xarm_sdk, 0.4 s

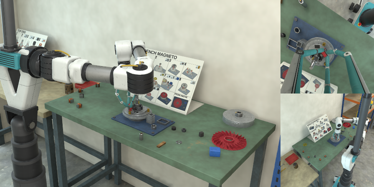R 374 -350 88, 6 -5 -100, 14 99 -4, 14, tips 0 -19 199, 2 1 198, -16 10 199. Base. Camera -922 -1222 791, 79 49 -38, 53 -85 1
arm.set_servo_cartesian([374.5, -350.2, 87.6, -177.8, 3.7, 172.3])
arm.set_gripper_position(68)
arm.move_thumb(0.0, -19.1, 198.8)
arm.move_index(2.0, 1.5, 198.1)
arm.move_middle(-15.8, 9.8, 198.7)
base.move(0.0, 0.0, 0.0)

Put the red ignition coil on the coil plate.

arm.set_servo_cartesian([374.6, -349.8, 78.7, -177.8, 3.8, 172.3])
arm.set_gripper_position(0)
arm.move_thumb(0.0, -16.6, 198.8)
arm.move_index(-0.6, 0.5, 198.1)
arm.move_middle(-12.8, 7.3, 198.1)
